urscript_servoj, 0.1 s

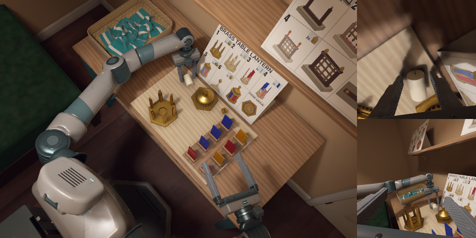R joints 32 25 20 137 -80 86 15, 475 -179 1197, 37 93 -7, 86 -37 -36, 128. L joints 71 28 -62 49 -100 94 84, 754 283 832, -10 -24 -97, 92 -40 0, 60. Torso joints 682. Base. Camera 212 -248 2166, 25 27 -93, 75 -67 0
servoj([0.5561, 0.4418, 0.3560, 2.3861, -1.4049, 1.4979, 0.2668]) # right
rq_move(0) # right
servoj([1.2374, 0.4840, -1.0829, 0.8613, -1.7467, 1.6421, 1.4681]) # left
rq_move(135) # left
set_torso([0.682])
set_base([0.000, 0.000, 0.0000])

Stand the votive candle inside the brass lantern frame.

servoj([1.2377, 0.4833, -1.0832, 0.8599, -1.7466, 1.6428, 1.4677]) # left
rq_move(197) # left
set_base([0.000, 0.000, 0.0003])
